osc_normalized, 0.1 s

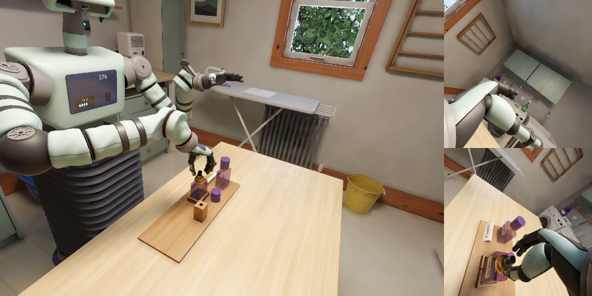R 530 7 118, 0 0 -100, 59 80 0, 30, tips 13 18 105, 20 61 105, 6 60 105. L 515 178 375, 77 -63 7, -61 -77 -19, 81, tips 13 10 103, 18 -89 104, 3 -89 105. Camera 820 -515 518, -35 81 -46, 89 44 10

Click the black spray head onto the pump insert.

[-0.003, 0.002, -0.004, -0.007, -0.001, 0.006, 0.50, 0.000, 0.018, 0.000, 0.000, -0.016, 0.000, 0.000, -0.016, 0.000, 0.000, 0.000, 0.000, 0.000, 0.000, 0.000, -1.00, 0.000, 0.000, 0.000, 0.000, 0.000, 0.000, 0.000, 0.000, 0.000]
